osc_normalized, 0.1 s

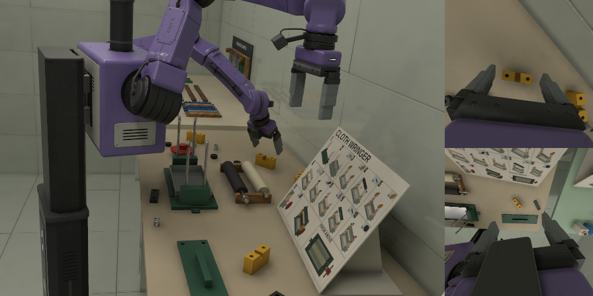R 326 -488 388, 0 0 -100, 0 -100 0, 94. L 621 102 79, 46 21 -86, 41 -91 0, 94. Base. Camera -276 -1257 605, 44 84 -32, 90 -44 8

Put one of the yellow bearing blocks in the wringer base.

[0.000, 0.000, 0.000, 0.000, 0.000, 0.000, -1.00, 0.001, 0.000, -0.025, 0.000, 0.000, 0.000, -1.00, 0.000, 0.000, 0.000]
